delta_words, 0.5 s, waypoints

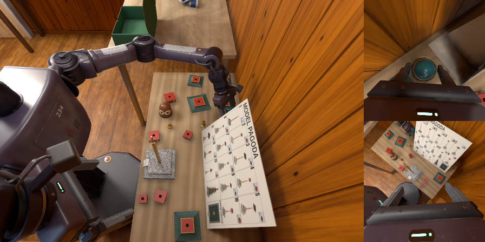R -140 352 72, 33 89 32, 67 2 -74, 110. L 221 748 508, 36 87 -33, -68 0 -74, 70. Base. Camera 819, -1 85 52, 100 1 0

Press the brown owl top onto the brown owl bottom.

R away 1 L left 29 up 55 away 17 tipaway 0 open 22 B500500500
